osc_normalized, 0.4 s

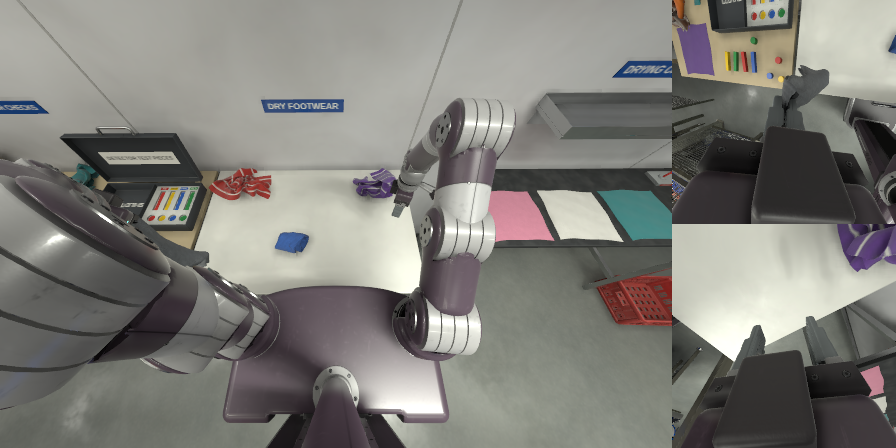R 470 -226 1013, 1 0 -100, 94 -35 1, 60. L 238 453 1271, 27 38 -89, -11 -90 -42, 8. Base. Head 0 60. Camera 8 0 1687, 50 0 -87, 0 -100 0

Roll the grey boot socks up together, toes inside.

[0.000, 0.000, 0.000, 0.000, 0.000, 0.000, -0.28, 0.000, 0.000, 0.000, 0.000, 0.000, 0.000, 0.82, 0.000, 0.000, 0.000, 0.000, 0.000]
